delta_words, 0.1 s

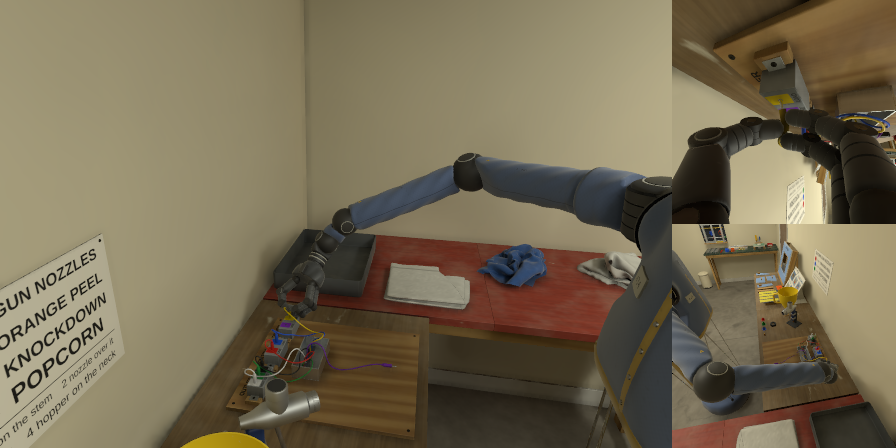R -143 770 1235, -44 65 -62, 81 0 -58, 0, tips 0 -12 159, 15 11 162, -15 7 158. Base. Camera 842, 0 36 93, 100 -1 0

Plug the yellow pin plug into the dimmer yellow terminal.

R down 2 away 9 tipaway 1 tipright 1 open 1t500505498i500493497m500500501
